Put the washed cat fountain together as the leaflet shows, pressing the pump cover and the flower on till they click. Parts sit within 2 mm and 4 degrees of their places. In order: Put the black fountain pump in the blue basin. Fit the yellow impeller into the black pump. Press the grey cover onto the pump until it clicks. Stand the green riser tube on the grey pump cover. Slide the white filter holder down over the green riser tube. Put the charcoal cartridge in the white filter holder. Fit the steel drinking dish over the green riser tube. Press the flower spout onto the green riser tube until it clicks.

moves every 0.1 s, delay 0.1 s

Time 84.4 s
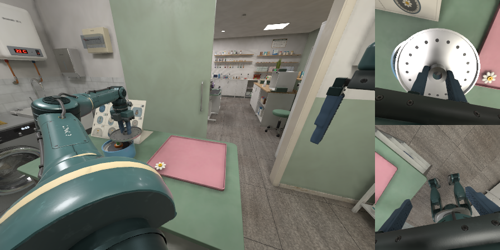C525 R558528285500600501559501419110e576487212 L408584404500600500595500469034e412530329 E554524

L479510494
L490506497
L497501499
hold
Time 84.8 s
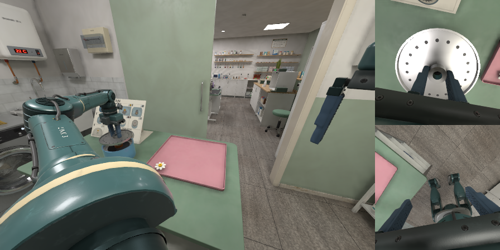C525 R558528285500600501559501419110e576487212 L400587402500600500595500469034e410531328 E554524

hold
L500504500
L500508500
L501508500
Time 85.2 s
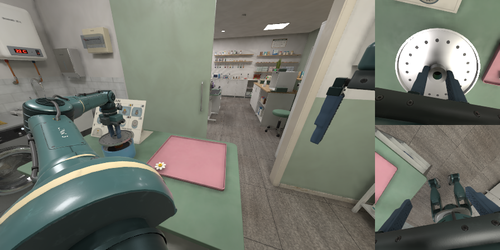C525 R558528285500600501559501419110e576487212 L400589402500600500595500469034e410531328 E554524

L501505500
L500502500
L500501500
L500500500
